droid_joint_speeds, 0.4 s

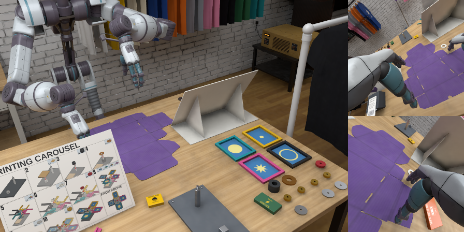R joints 57 25 -30 85 28 -81 23, 833 -207 40, -11 0 -99, 99 4 -11, 119, tips 21 -14 152, 30 130 154, 6 130 155. L joints 88 37 -63 106 49 -92 59, 751 97 261, -6 0 -100, -100 -2 6, 119, tips 21 14 152, 30 -130 154, 6 -130 154. Torso joints 519. Base. Camera 2092 -444 907, -74 43 -52, 52 85 -4

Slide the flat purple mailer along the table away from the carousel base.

[0.00, 0.00, 0.00, -0.01, 0.00, 0.01, 0.00, 0.00, 0.000, 0.000, 0.000, 0.000, 0.000, 0.000, 0.000, 0.000, 0.000, -0.21, -0.05, 0.03, -0.40, -0.13, 0.31, -0.24, 0.00, 0.000, 0.000, 0.000, 0.000, 0.000, 0.000, 0.000, 0.000, 0.000, 0.000, 0.000, 0.000, 0.000]
